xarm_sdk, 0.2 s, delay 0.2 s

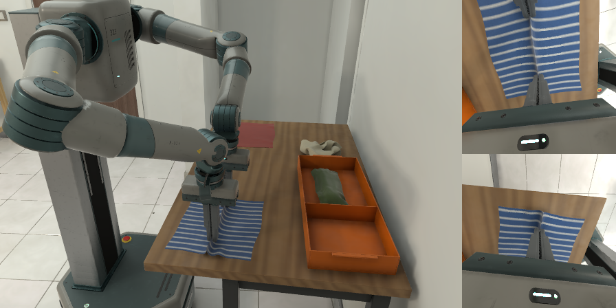R 485 -399 22, 0 5 -100, -100 6 0, 2. L 495 -247 23, -1 -5 -100, -100 6 1, 2. Base. Camera 639 -1117 625, -13 88 -45, 99 14 -1
right.set_servo_cartesian([485.4, -399.0, 21.7, 179.8, 3.0, -93.7])
right.set_gripper_position(15)
left.set_servo_cartesian([495.4, -247.5, 22.9, 179.6, -2.9, -93.2])
left.set_gripper_position(15)
base.move(0.0, 0.0, 0.0)

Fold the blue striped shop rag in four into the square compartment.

right.set_servo_cartesian([506.3, -396.6, 72.5, 180.1, 3.1, -92.9])
right.set_gripper_position(7)
left.set_servo_cartesian([513.6, -244.1, 74.0, 180.2, -2.9, -92.4])
left.set_gripper_position(3)
base.move(0.0, 0.2, 0.0)
